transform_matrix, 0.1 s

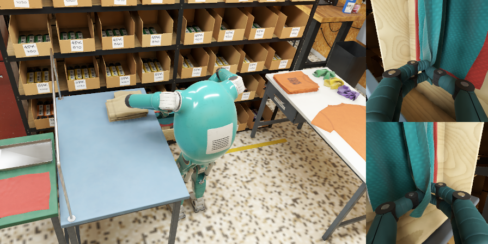R 422 -114 728, 66 -6 -75, 74 -9 66, 0, tips 0 -10 142, 12 2 144, -12 4 145. L 434 73 733, 66 -11 -74, -74 11 -67, 0, tips 0 6 144, 12 -3 144, -12 -4 145. Base. Camera -1260 919 2279, 65 -40 -65, -45 -89 10
right matrix: 0.106 0.744 0.660 0.422 0.994 -0.090 -0.057 -0.114 0.017 0.662 -0.749 0.728; gripper: 0.000; thumb: 0.000 -0.010 0.142; index: 0.012 0.002 0.144; middle: -0.012 0.004 0.145
left matrix: -0.153 -0.736 0.659 0.434 -0.988 0.111 -0.105 0.073 0.004 -0.668 -0.744 0.733; gripper: 0.000; thumb: 0.000 0.006 0.144; index: 0.012 -0.003 0.144; middle: -0.012 -0.004 0.145
base: 0.000 0.000 0.000

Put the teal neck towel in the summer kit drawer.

right matrix: 0.106 0.735 0.670 0.411 0.994 -0.090 -0.058 -0.112 0.018 0.672 -0.740 0.720; thumb: 0.000 0.008 0.133; index: 0.012 -0.013 0.136; middle: -0.012 -0.012 0.136
left matrix: -0.157 -0.727 0.669 0.422 -0.988 0.114 -0.108 0.075 0.002 -0.677 -0.736 0.724; thumb: 0.000 -0.014 0.131; index: 0.012 0.011 0.137; middle: -0.012 0.011 0.137
